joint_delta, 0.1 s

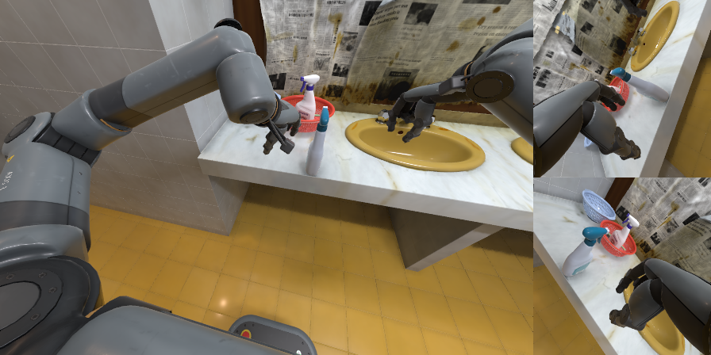R joints 55 71 -26 116 74 -83 30, 592 -222 259, 5 -4 -100, 93 35 3, 19, tips 17 21 123, 25 68 125, 6 44 75, -13 40 67. L joints 71 66 -41 120 -120 82 -148, 524 77 232, 32 19 -93, -85 50 -19, 77, tips 17 -1 125, 28 -94 125, 6 -96 125, -17 -96 121. Torso joints 564. Camera 129 18 500, 68 16 -72, 23 -97 0

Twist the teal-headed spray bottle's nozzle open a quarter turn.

R549452472453500498451502t500499500i500501500m500499500r500500499 L490489473517453449454504t500503500i500499500m500500500r500500500
